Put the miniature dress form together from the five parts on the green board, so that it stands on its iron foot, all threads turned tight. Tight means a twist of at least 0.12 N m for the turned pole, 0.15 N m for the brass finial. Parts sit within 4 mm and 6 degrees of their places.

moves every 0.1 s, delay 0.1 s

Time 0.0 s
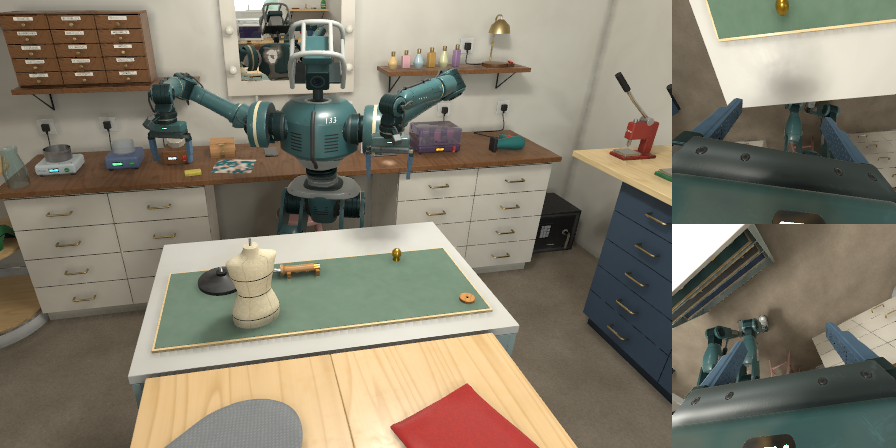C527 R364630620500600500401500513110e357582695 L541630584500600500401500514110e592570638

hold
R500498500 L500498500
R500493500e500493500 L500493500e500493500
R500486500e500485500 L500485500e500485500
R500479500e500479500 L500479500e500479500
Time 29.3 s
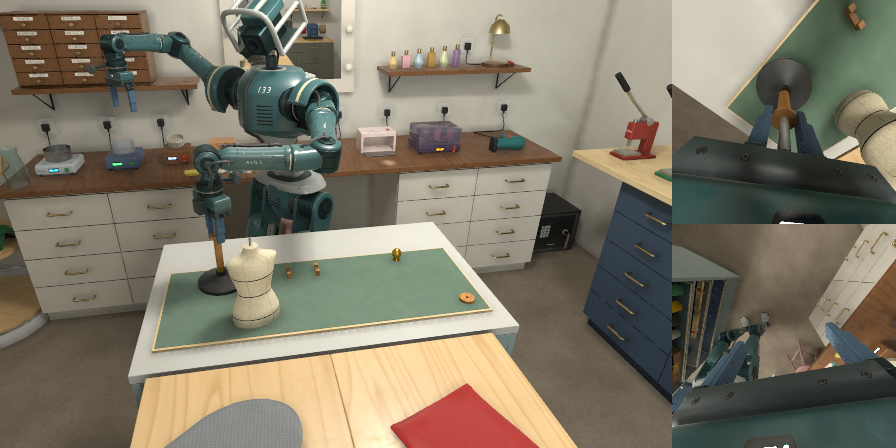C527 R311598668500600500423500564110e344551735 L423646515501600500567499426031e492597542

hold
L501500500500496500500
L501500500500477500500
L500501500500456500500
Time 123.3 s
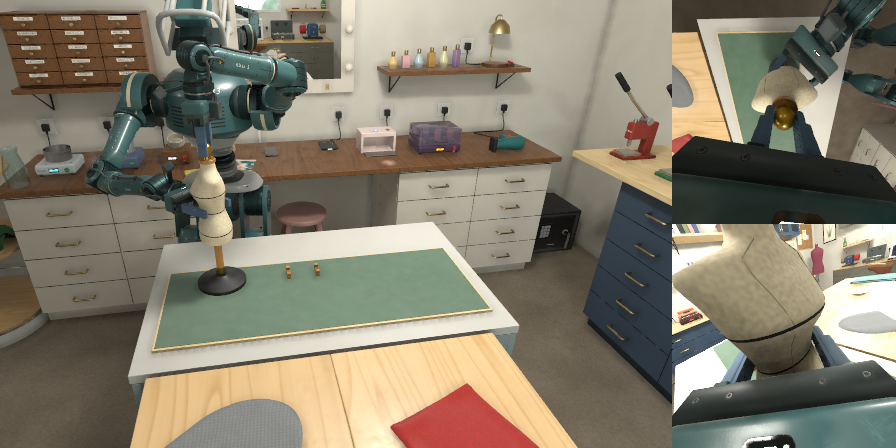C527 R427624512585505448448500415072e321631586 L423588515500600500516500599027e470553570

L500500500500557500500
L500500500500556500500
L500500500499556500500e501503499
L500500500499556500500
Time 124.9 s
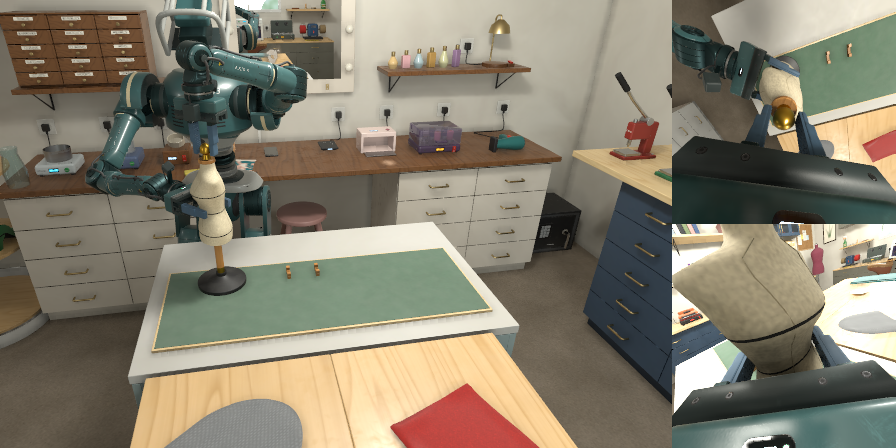C527 R427624512585505448448500415072e321631586 L423588515500600500594500466035e470557568

L500501500500457500500e501496502
L500500500501447500500
L500499500501445500500
L500500500501445500500e500495502
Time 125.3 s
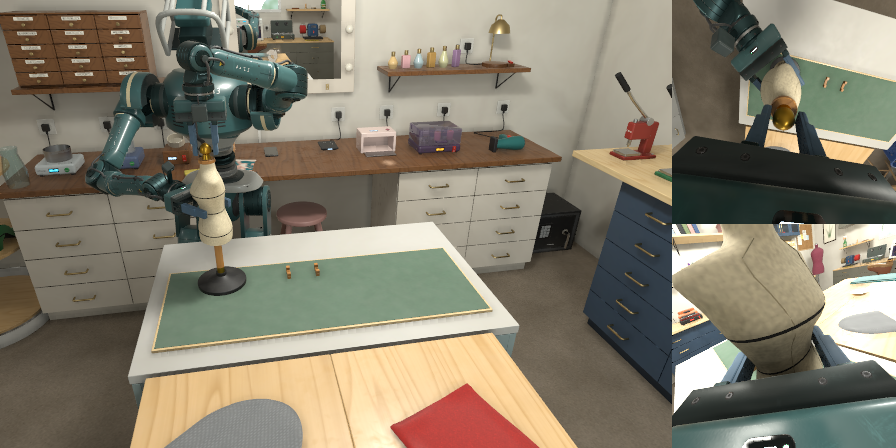C527 R426624512585505448448500415072e321631586 L423588515500600500596500527035e470556569

L500500500500445500500
L500500500500445500500
L500500500501445500500e499496502
L500500500501445500500
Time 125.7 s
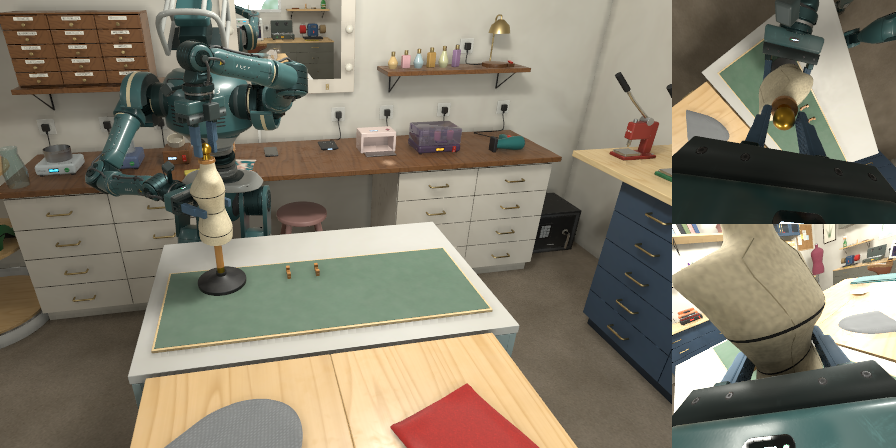C527 R427624512585505448448500415072e321631586 L423588515500600500547500588035e470555569

L500499500501444500500
L500500500501444500500e499494502
L500500500501445500500
L500500501500445500500
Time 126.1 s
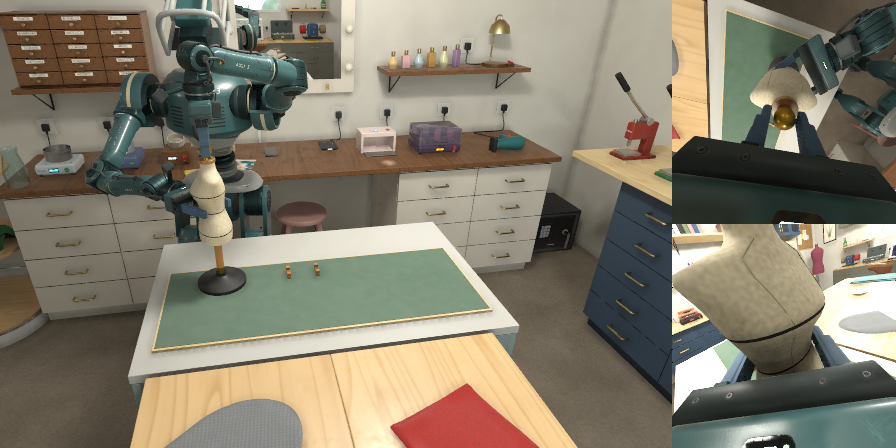C527 R427624512585505448448500415072e321631586 L423588515500600500477500597035e470553570

L500500500500445500500e499494503
L500500500501445500500
L500500500501444500500
L500500500501445500500e499494503
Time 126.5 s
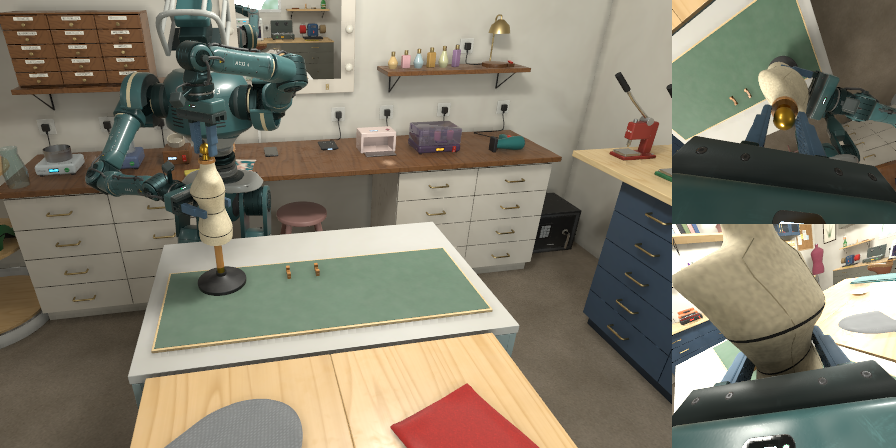C527 R426624512585505448448500415072e321631586 L423588515500600500409500541035e469550571

L500500500500445500500
L500499500500445500500
L500500500501445500500e498494503
L500500500501444500500
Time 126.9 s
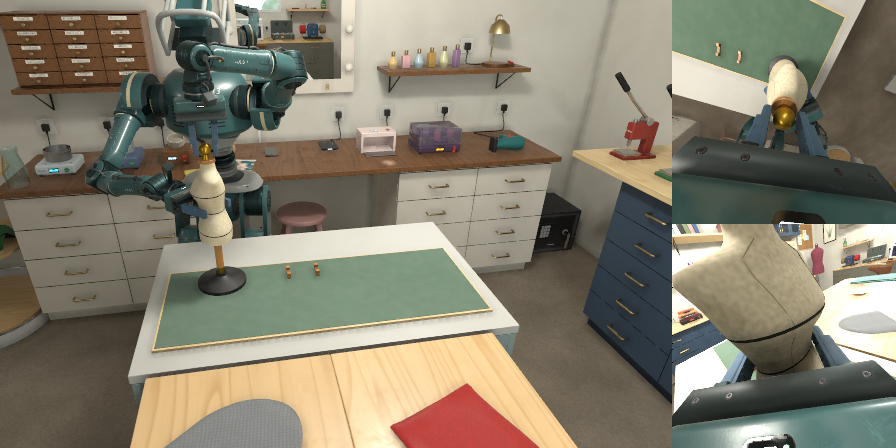C527 R427624512585505448448500415072e321631586 L423588515500600500404500471035e469548572

L500500500500444500500e498492504
L500500500500445500500
L500500500500449500500
L499500500500468500500
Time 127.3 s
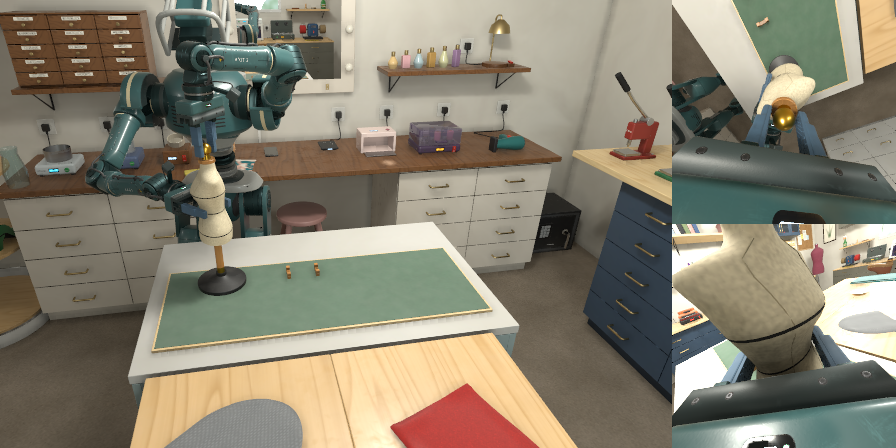C527 R427624512585505448448500415072e321631586 L423588515500600500465500407035e468545574

L500500500500488500500
hold
L500500500500500500465
hold
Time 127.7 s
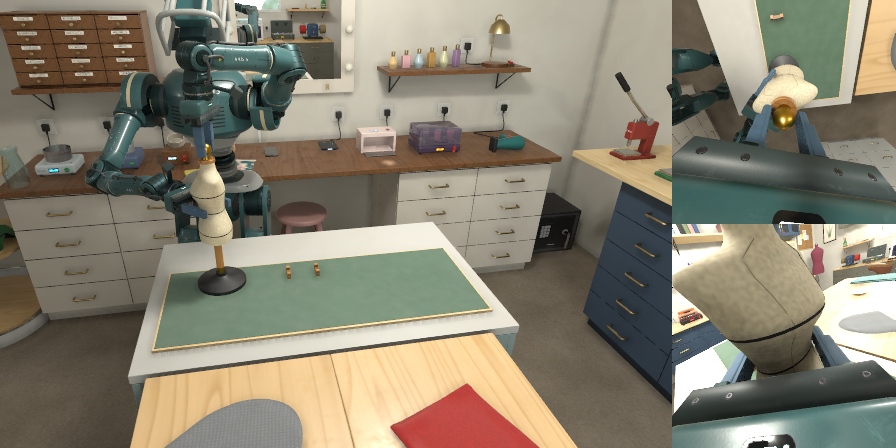C527 R427624512585505448448500415072e321631586 L423588515500600500483500401035e468545574

hold
hold
L500500500500504500500
L500500500500523500500e500500500
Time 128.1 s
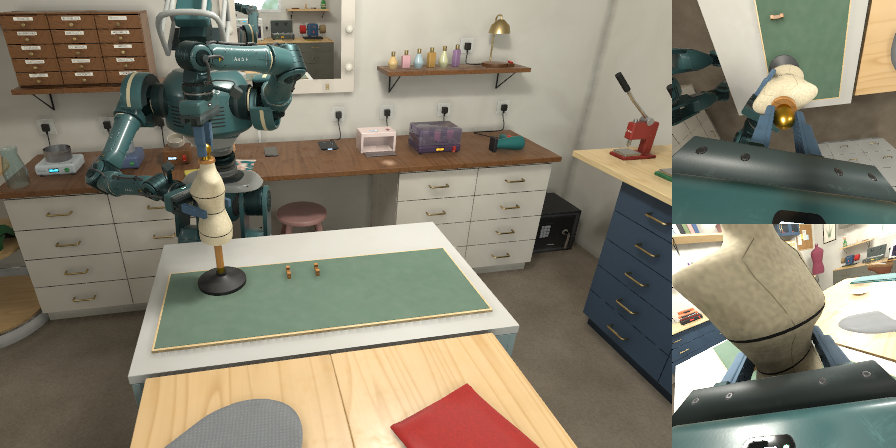C527 R427624512585505448448500415072e321631586 L423588515501600500483500402027e468545574

L501500500500543501500
L500500500500552501500
L500500500499553500500e502506497
L500500500499554500500
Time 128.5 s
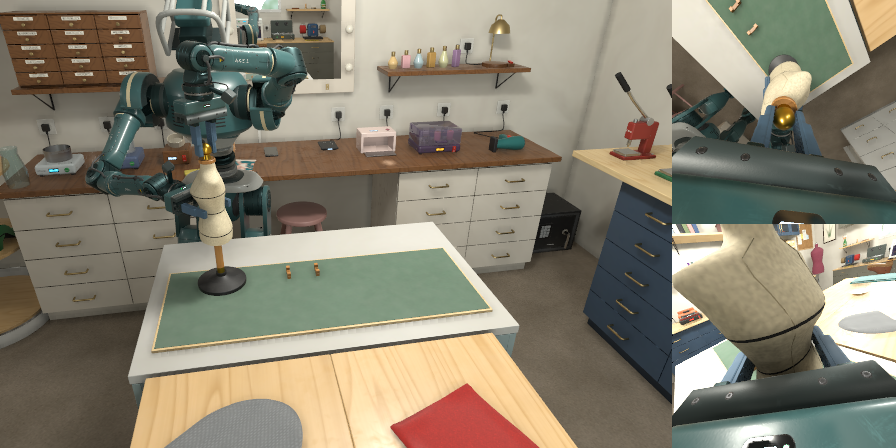C527 R427624512585506448448500415072e321631586 L423588515500600500429500430027e468546573

L500500500499555500500e502505497
L500500499499555501500
L500500500500554501500e502505498
L500500500499554500500
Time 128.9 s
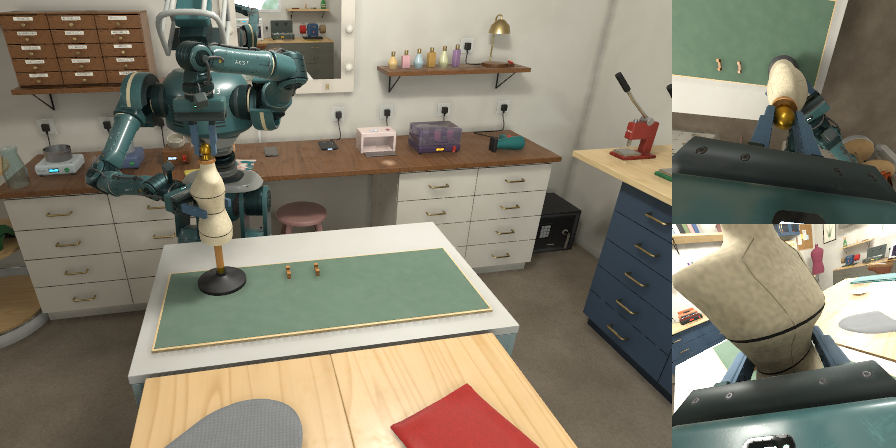C527 R427624512585506448448500415072e321631586 L423588515500600500400500502027e469549572

L499500500499555500500
L500501500500555501500e501505497
L500500500500555501500
L500501500500554500500
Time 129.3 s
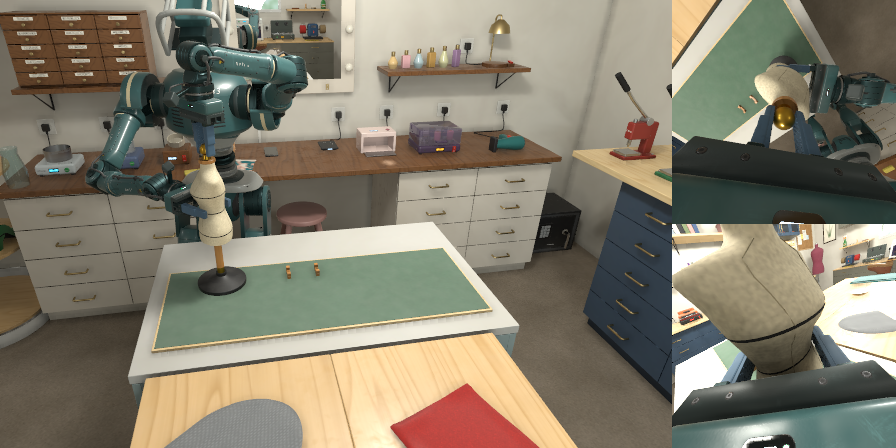C527 R427624512585506448448500415072e321631586 L423588515500600500432500574027e470551571

L499501500500555500500e500505498
L499501500500555500500
L500501500500555501500
L500501500500555501500e502504499
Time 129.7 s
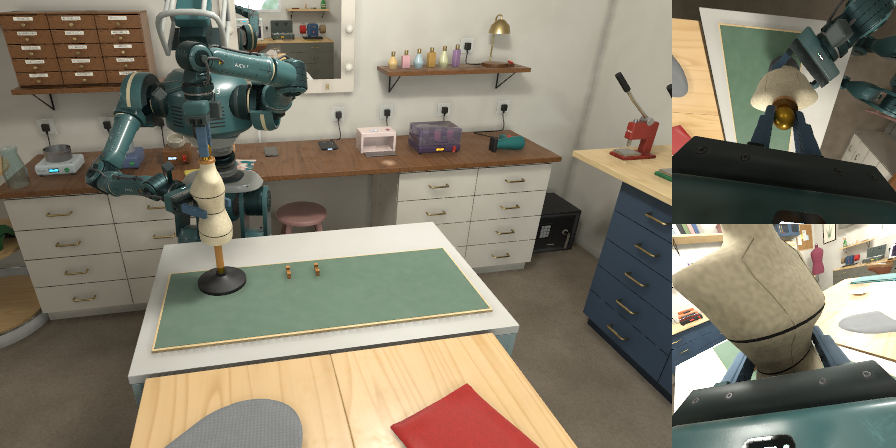C527 R426624512585505448448500415072e321631586 L423588515501600500506500600027e470553570

L500501500500555500500
L500501500499554500500
L500501500500550500500
L500501500500533500500e501501501
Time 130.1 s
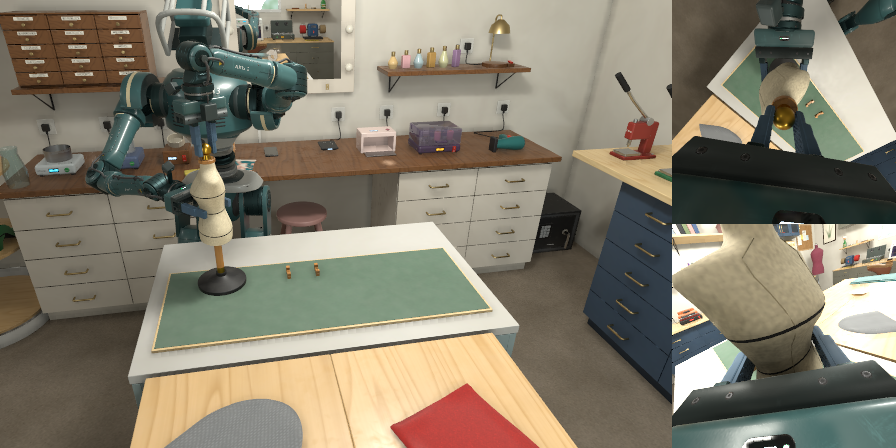C527 R427624512585505448448500415072e321631586 L423588515500600500576500565027e470555569

hold
hold
hold
R500500500500499500526 L500500500500501500519
hold
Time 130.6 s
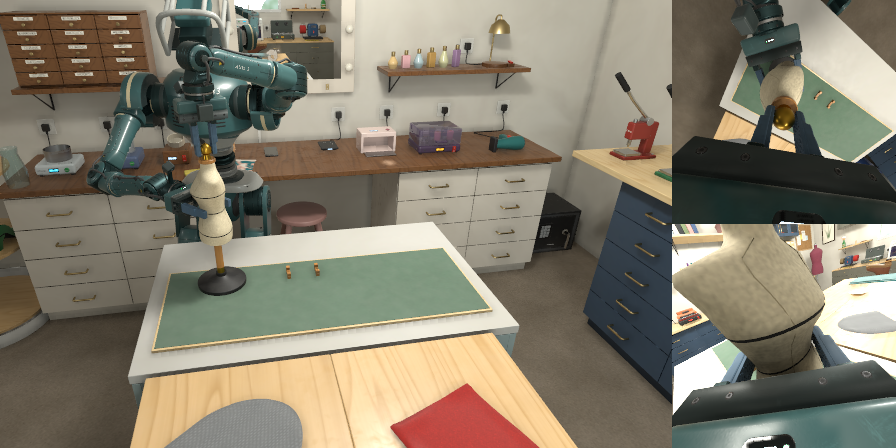C527 R427624512585505447447500415072e321632586 L423588515501600500586500550027e470555569

hold
hold
R500500501500500500500 L500500500
hold
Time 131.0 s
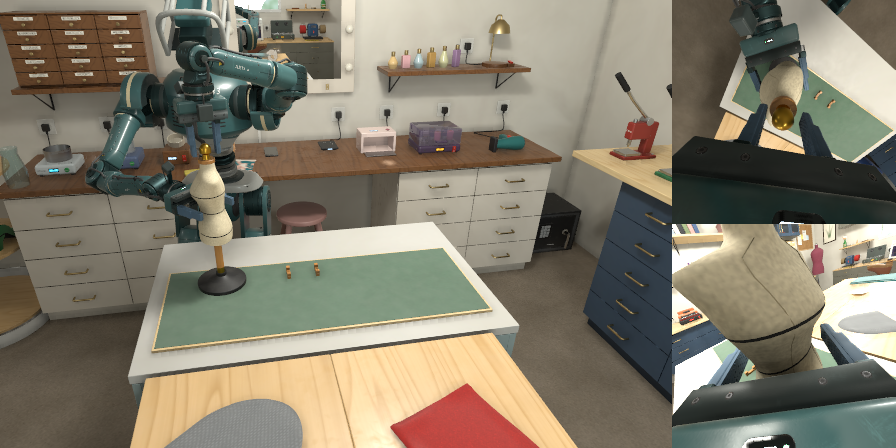C527 R426624512585505448448500415098e321631586 L423588515501600500587500550046e470555569

hold
R496499502 L500497500
R491499505 L500494500
R483499510 L500488501
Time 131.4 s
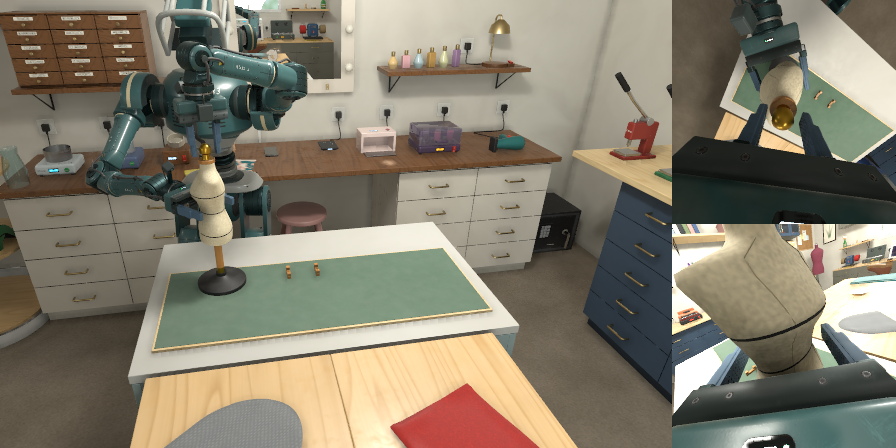C527 R426623512585505448448500415098e320631586 L423588515501600500587500550046e470555569

R477499515 L500483502
R470498519 L502478506e498484507
R466498522 L504475511e502480510
R468498521 L506473517e507478514
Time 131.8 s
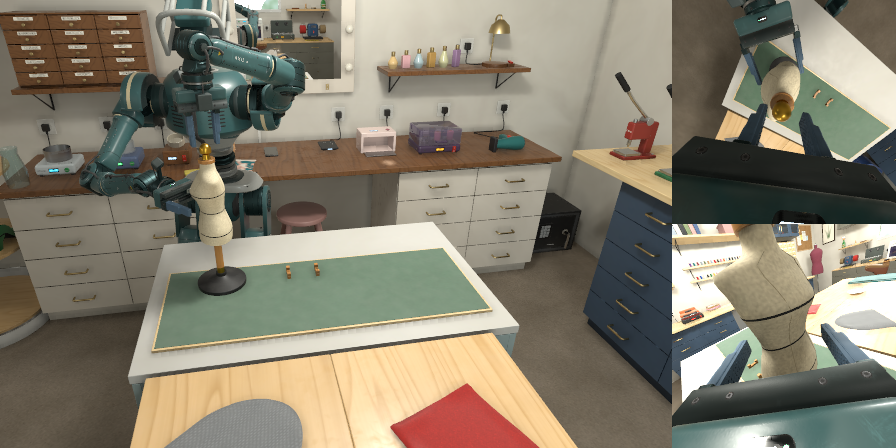C527 R416623518585505448447500415098e311635592 L423581516501600500587499549046e468551571

R473498518 L508475522e511477518
R481499512 L508479523e512480519
R488499508 L507483521e511486515
L506488515e508491510
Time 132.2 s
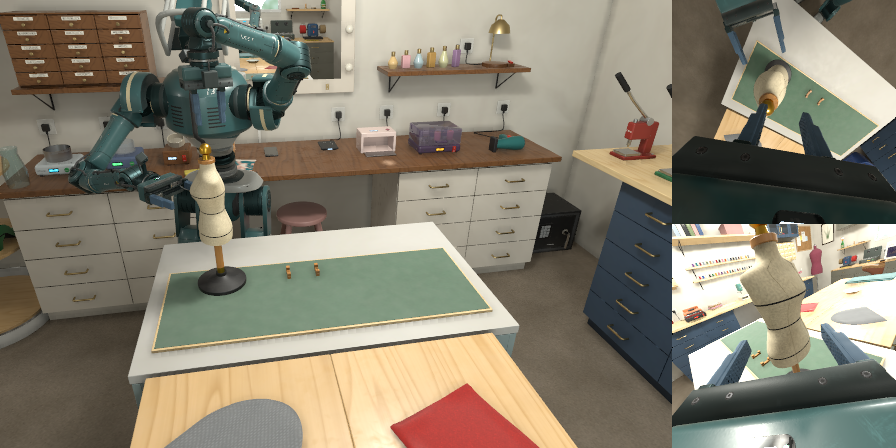C527 R405622526585505448448500415098e300636598 L426571524500600500587500550046e472542578

R499500501 L504493509e505493507
L502497504
hold
hold
